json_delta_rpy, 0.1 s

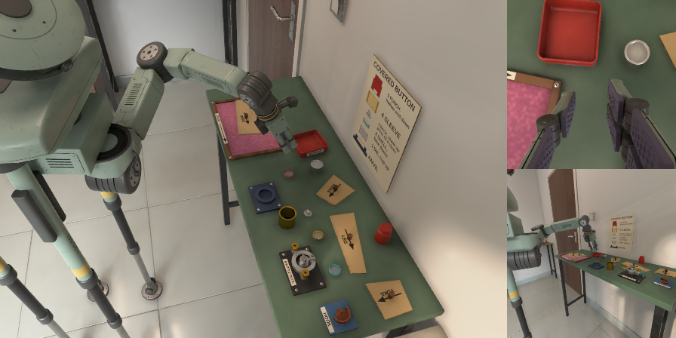R 678 181 947, 38 20 -90, 46 -89 0, 32. Base. Camera 591 -670 1740, -1 68 -73, 100 2 1

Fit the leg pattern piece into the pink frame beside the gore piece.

{"arm": {"position": {"x": 11.6, "y": -20.0, "z": -1.2}, "rotation": {"roll": -0.3, "pitch": 0.1, "yaw": -0.6}}}
